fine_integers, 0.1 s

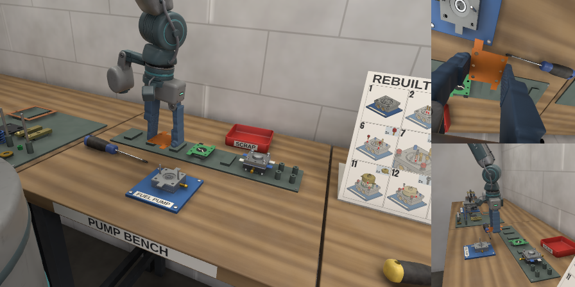R 498 -63 79, 1 12 -99, 3 99 12, 55. Base. Camera -52 -417 372, 85 30 -43, 36 -93 7
49825,-6262,7861,438,31255,1818,5528,0,0,0

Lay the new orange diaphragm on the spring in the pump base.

44909,-9985,7653,448,31332,1756,5434,2,14,1
